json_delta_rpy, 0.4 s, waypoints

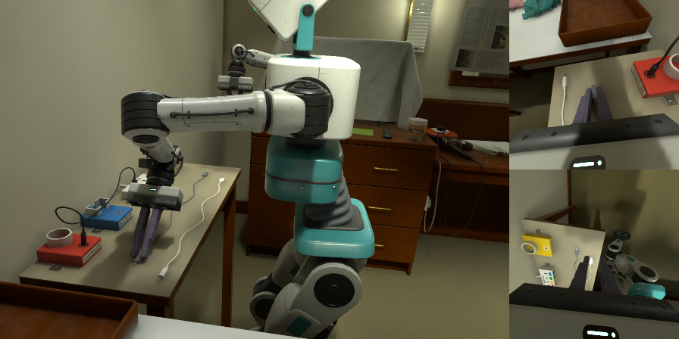R 312 -432 189, 1 31 -95, -100 2 0, 25. L 405 254 17, 3 71 -71, 100 -5 0, 12. Base. Camera 62 1032 527, 10 -94 -34, -99 -12 5

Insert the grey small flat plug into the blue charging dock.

{"right": {"position": {"x": 0.1, "y": 0.1, "z": 0.1}}, "left": {"position": {"x": 19.9, "y": -26.1, "z": 81.9}, "rotation": {"roll": -24.6, "pitch": 0.7, "yaw": 0.1}, "grip": 0.00}}
